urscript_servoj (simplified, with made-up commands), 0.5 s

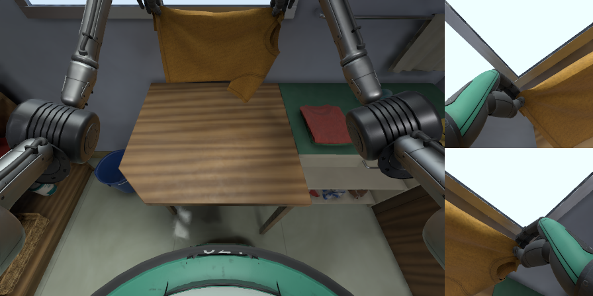R joints 68 13 -28 67 15 -64 22, 749 -159 1155, 41 0 -91, 91 0 41, 0, tips 16 45 122, 21 60 126, 4 59 125, -13 54 122, -27 55 109. L joints 66 13 -20 67 13 -65 15, 749 198 1155, 41 1 -91, -91 -1 -41, 0, tips 17 -48 121, 16 -61 126, 4 -54 124, -12 -52 122, -28 -54 109. Torso joints 315. Base. Head 0 52. Camera 100 0 1360, 57 0 -82, 0 -100 0
right: servoj([1.1866, 0.2253, -0.4920, 1.1667, 0.2531, -1.1196, 0.3770])
right: rq_move(255)
right: set_thumb([0.016, 0.045, 0.122])
right: set_index([0.021, 0.060, 0.126])
right: set_middle([0.004, 0.059, 0.125])
right: set_ring([-0.013, 0.054, 0.122])
right: set_little([-0.027, 0.055, 0.109])
left: servoj([1.1451, 0.2197, -0.3494, 1.1763, 0.2264, -1.1296, 0.2574])
left: rq_move(255)
left: set_thumb([0.017, -0.048, 0.121])
left: set_index([0.016, -0.061, 0.126])
left: set_middle([0.004, -0.054, 0.124])
left: set_ring([-0.012, -0.052, 0.122])
left: set_little([-0.028, -0.054, 0.109])
set_torso([0.315])
set_base([0.000, 0.000, 0.0000])
set_head([0.0016, 0.9019])

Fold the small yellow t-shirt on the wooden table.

right: set_thumb([0.019, 0.072, 0.107])
right: set_index([0.020, 0.039, 0.117])
right: set_middle([0.004, 0.049, 0.121])
right: set_ring([-0.013, 0.052, 0.122])
left: servoj([1.1472, 0.2189, -0.3494, 1.1732, 0.2264, -1.1288, 0.2568])
left: set_thumb([0.019, -0.073, 0.107])
left: set_index([0.019, -0.038, 0.117])
left: set_middle([0.005, -0.047, 0.121])
set_head([0.0046, 0.9014])
